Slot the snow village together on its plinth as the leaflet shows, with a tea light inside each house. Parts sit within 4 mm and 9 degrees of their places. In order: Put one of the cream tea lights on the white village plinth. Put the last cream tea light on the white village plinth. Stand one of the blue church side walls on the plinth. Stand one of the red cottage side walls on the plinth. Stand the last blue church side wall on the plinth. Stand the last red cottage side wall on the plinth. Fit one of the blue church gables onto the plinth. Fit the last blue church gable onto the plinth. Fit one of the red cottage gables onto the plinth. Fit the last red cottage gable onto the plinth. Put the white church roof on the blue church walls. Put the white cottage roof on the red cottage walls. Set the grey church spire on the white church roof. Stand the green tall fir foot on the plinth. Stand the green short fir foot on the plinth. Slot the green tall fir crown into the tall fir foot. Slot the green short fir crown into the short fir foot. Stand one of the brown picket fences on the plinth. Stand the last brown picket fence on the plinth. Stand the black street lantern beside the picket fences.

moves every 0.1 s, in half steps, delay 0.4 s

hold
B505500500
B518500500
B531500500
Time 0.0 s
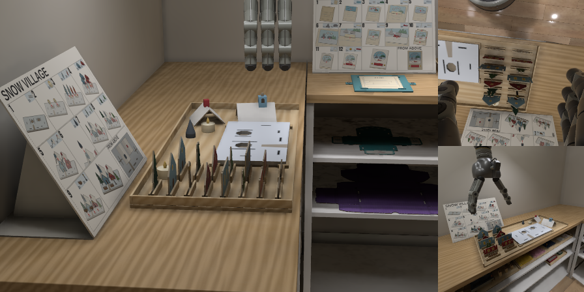C517 R523557584500600500494500400152t500408676i530590678m500590678r470590678e609449614

B535500500
B529500500
B515500500
hold
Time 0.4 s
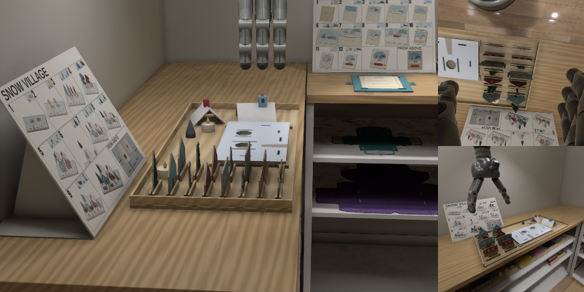C517 R516556584500600500494500400152t500408676i530590678m500590678r470590678e602449614

hold
hold
hold
hold
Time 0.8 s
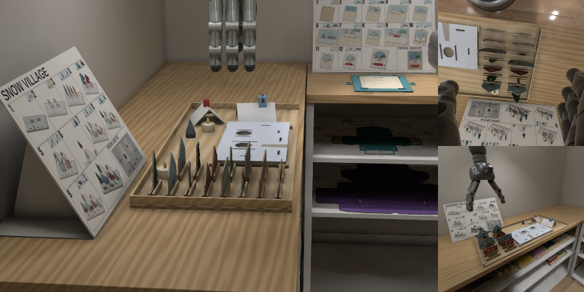C517 R508557585500600500494500400152t500408676i530590678m500590678r470590678e594449615

hold
Ri500502499r500502499
Ri500510495r500510495
Ri500520490r500520490
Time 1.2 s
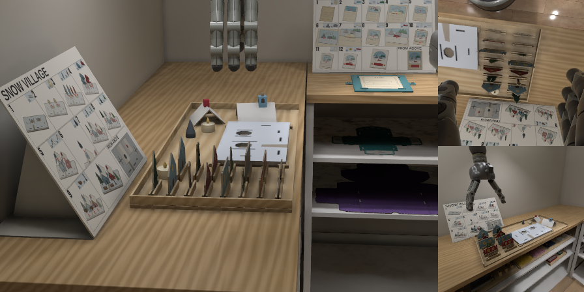C517 R508557585500600500494500400152t500408676i530590678m500590678r470590678e594449615

Ri500523487r500523487
Ri500524484r500524484
hold
Ri500510492r500510492
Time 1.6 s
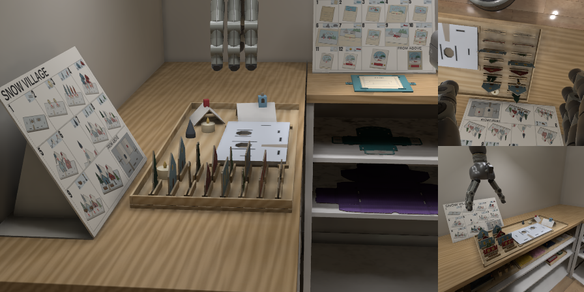C517 R508557585500600500494500400152t500408676i530599674m500590678r470599674e594449615

hold
hold
Ri500501499r500501499
R499502504502500501500
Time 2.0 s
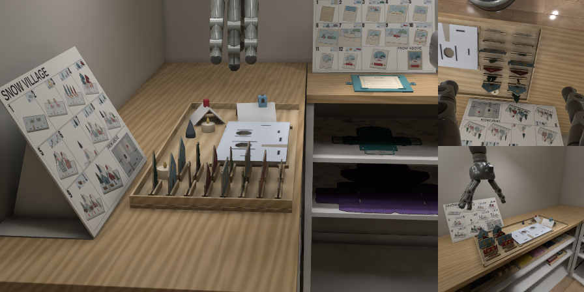C517 R508557585500600500494500400152t500407676i530622659m500590678r470622659e594449615

R495504511503500502500
R491504520505500506500
R487506530509498508500
R484508538512496511500
R481510542513496513500
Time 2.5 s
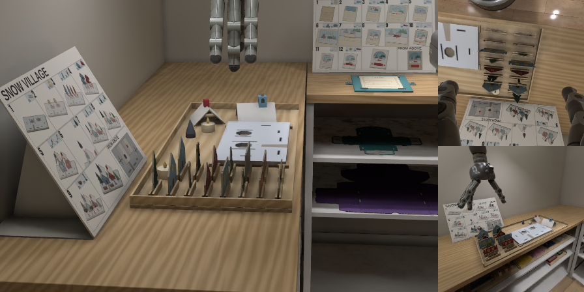C517 R507557586499600501494501400152t500407676i530624657m500590678r470624657e594449615

R476510549514496515500e506496509
R474508555516496518500e506496509
R471508557518494520500e508494506
R471506557517490521500e509494504
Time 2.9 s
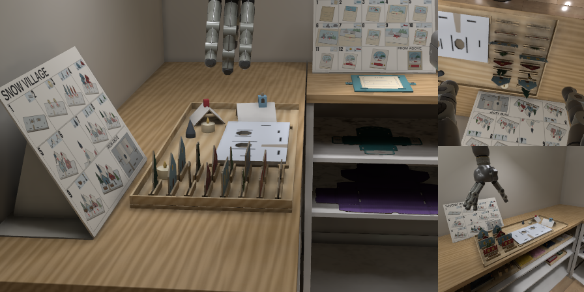C517 R503559594491599509495509400152t500407676i530624657m500590678r470624657e595449615

R469504556519488522500e511492505
R469500556517486524500e513492506
R469500549516482523500e514492505
R472500541514478522500e514492505
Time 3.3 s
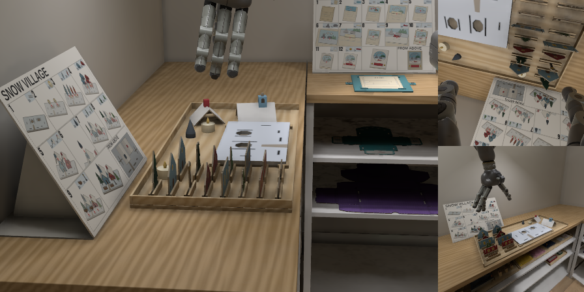C517 R497561607477595520498520402152t500407676i530624657m500590678r470624657e596448617

R476500532513476523500e515492506
R481502524510472521500e517492507
R491506513508470517500e517492507
R499512502504468515500e516492508
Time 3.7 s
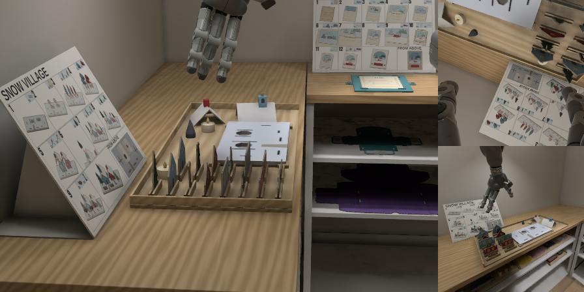C517 R490561618459587527507532406152t500407676i530624657m500590678r470624657e598446618

R510518490500464510500
R524524480498462506500
R534528472496460502500
R538530463497456498500
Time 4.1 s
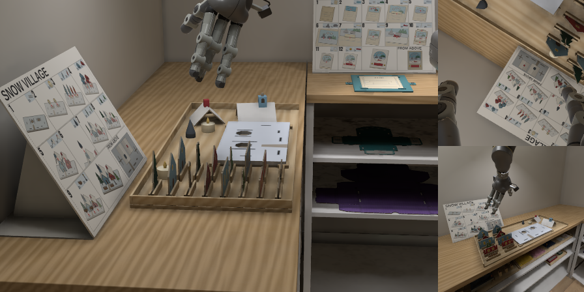C517 R487562621442579521522540411152t500407676i530624657m500590678r470624657e602445620

R533528459499450494500
R522526454503444495500e489504502
R507524451508440496500e477510487
R493520449514434497500e470516477
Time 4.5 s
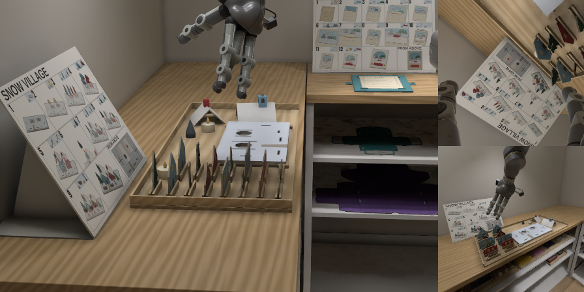C517 R493568614438578500548539421152t500407676i530624657m500590678r470624657e605443620

R484516455522430500500e467520470
R482512463523428501500e466522465
R489512470524428500500e467524463
R497516479527432499500e470524462
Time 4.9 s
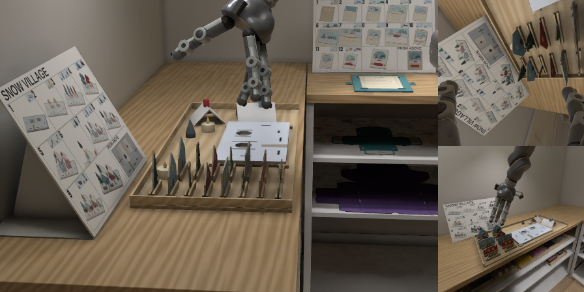C517 R495573603445581479579541454152t500407676i530624657m500590678r470625657e601445618

R503516488528436498500e475524461
R508514496528438495500e478524461
R512512503527442492500e481524460
R514510512526446491500e484524463
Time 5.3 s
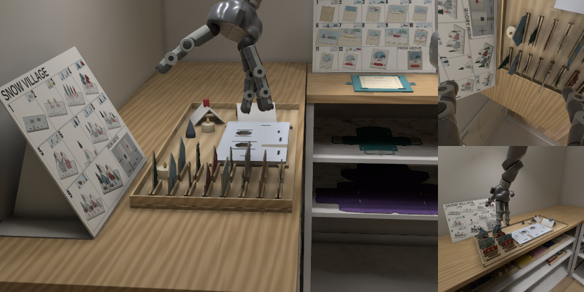C517 R493577596460587469589544510152t500407676i530624657m500590678r470625657e594450610

R515506517526450491500e486522464
R514504519526454491500e489520466
R513500521524458490500e493520468
R511498522521464490500e494520469
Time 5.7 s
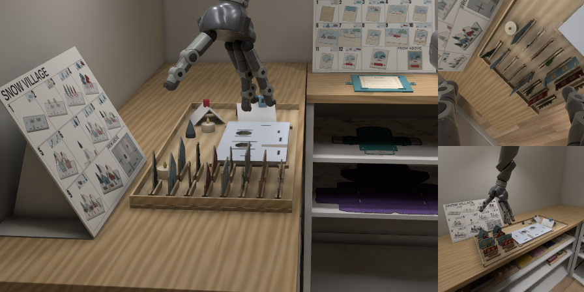C517 R496579597478594474575533557152t500407676i530624657m500590678r470625657e590456601

R510494521520470492500e496516473
R509494518518476491500e496512478
R508494517516480491500e496512481
R504494515512484493500e499510484
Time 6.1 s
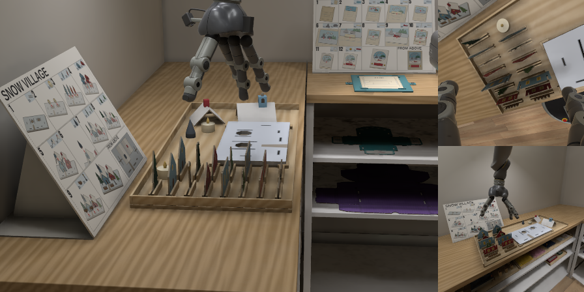C517 R500580602492599487554515583152t500407676i530624657m500590678r470625657e588460594

R502494511508488496500e500508490
R504496505504494498500
R501500503503498499500
hold
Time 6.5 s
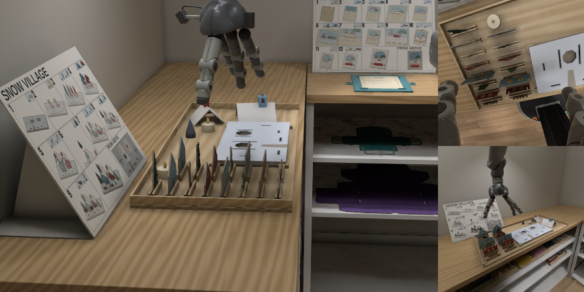C517 R501578606499600498540502592152t500407676i530624657m500590678r470625657e587462590

R500500500
hold
R500498500t500502500m500498500
R498492499t500511500m500489500
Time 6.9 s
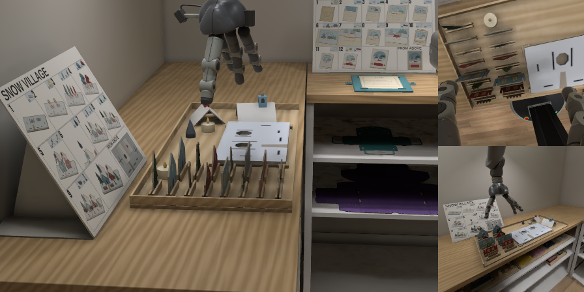C517 R502578607500600500537500593152t500407676i530624657m500590678r470625657e587463589

R497484501t500512500m500488500
R484484499t500511499m500489499
R466494496t500508499m500490499
R447516496501500498500t500507500m500489500
R437538493t500506500m500488500
